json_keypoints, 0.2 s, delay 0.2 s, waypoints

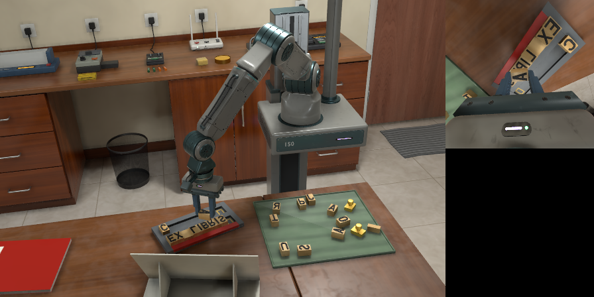R 475 -391 81, 0 1 -100, -45 -90 0, 35. Base. Camera 1617 -417 928, -87 7 -49, 11 99 -5
{"arm": {"points": [475.4, -391.3, 201.0, 487.4, -366.1, 81.1, 462.9, -415.3, 80.9]}, "base": [0.0, 0.0, 0.000]}

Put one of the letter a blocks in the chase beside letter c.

{"arm": {"points": [463.0, -439.7, 201.0, 480.3, -423.6, 81.1, 446.6, -456.2, 81.0]}, "base": [-0.8, 0.0, 0.000]}
